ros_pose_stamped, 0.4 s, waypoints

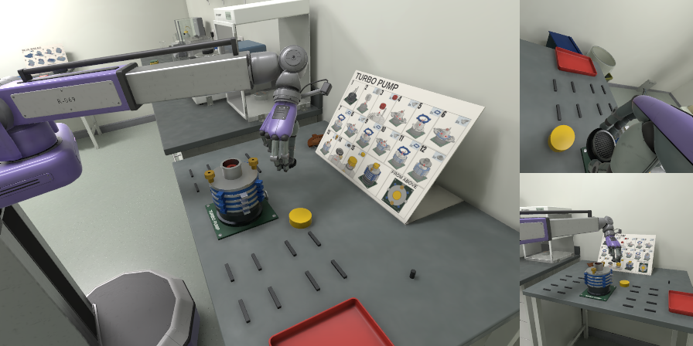R 588 -481 159, 0 0 -100, -85 -52 0, 43, tips 15 19 122, 24 76 123, 6 77 122, -8 29 64, -17 31 56. Base. Camera 234 -969 516, 41 73 -54, 83 -55 -11
pose: {position: {x: 0.5883, y: -0.4810, z: 0.1591}, orientation: {x: -0.872, y: 0.489, z: 0.000, w: 0.002}}
gripper: {position: 0.0426}
thumb: {thumb_x: 0.0145, thumb_y: 0.0187, thumb_z: 0.1216}
index: {index_x: 0.0236, index_y: 0.0758, index_z: 0.1231}
middle: {middle_x: 0.0060, middle_y: 0.0768, middle_z: 0.1224}
ring: {ring_x: -0.0076, ring_y: 0.0289, ring_z: 0.0641}
little: {little_x: -0.0167, little_y: 0.0313, little_z: 0.0562}
base: {forward: 0.0000, left: 0.0000, turn_left: 0.000}

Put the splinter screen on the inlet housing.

pose: {position: {x: 0.5112, y: -0.4266, z: 0.2049}, orientation: {x: -0.878, y: 0.479, z: 0.001, w: -0.001}}
gripper: {position: 0.0279}
thumb: {thumb_x: 0.0195, thumb_y: 0.0617, thumb_z: 0.1026}
index: {index_x: 0.0209, index_y: 0.0510, index_z: 0.1172}
middle: {middle_x: 0.0057, middle_y: 0.0529, middle_z: 0.1145}
ring: {ring_x: -0.0077, ring_y: 0.0292, ring_z: 0.0629}
little: {little_x: -0.0162, little_y: 0.0314, little_z: 0.0570}
base: {forward: 0.0001, left: 0.0000, turn_left: 0.000}
